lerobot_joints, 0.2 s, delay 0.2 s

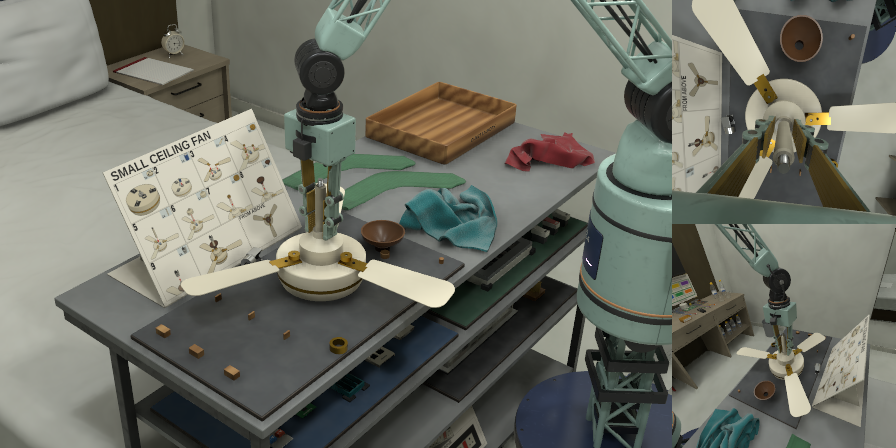R joints -13 37 110 0 33 141, 734 157 956, 0 0 -100, -78 62 0, 36. Torso joints 148. Base. Camera 627 1719 1885, 4 -86 -51, -100 -5 0
{"j1.pos": -12.5, "j2.pos": 37.4, "j3.pos": 109.9, "j4.pos": 0.0, "j5.pos": 32.9, "j6.pos": 141.2, "grip.pos": 21, "t1.pos": 148.4, "forward.pos": 0.0, "left.pos": 0.0, "turn_left.pos": 0.0}

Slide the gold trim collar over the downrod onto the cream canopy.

{"j1.pos": -12.5, "j2.pos": 37.1, "j3.pos": 109.8, "j4.pos": 0.0, "j5.pos": 33.2, "j6.pos": 141.2, "grip.pos": 26, "t1.pos": 148.4, "forward.pos": 0.0, "left.pos": 0.1, "turn_left.pos": 0.0}
